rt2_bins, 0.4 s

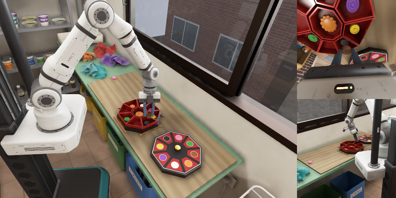R 518 63 917, -1 -34 -94, 100 -3 0, 31. Base. Camera 397 -691 1601, 12 79 -61, 99 -10 6

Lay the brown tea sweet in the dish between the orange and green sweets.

0 63 177 126 122 127 92 185 128 128 128
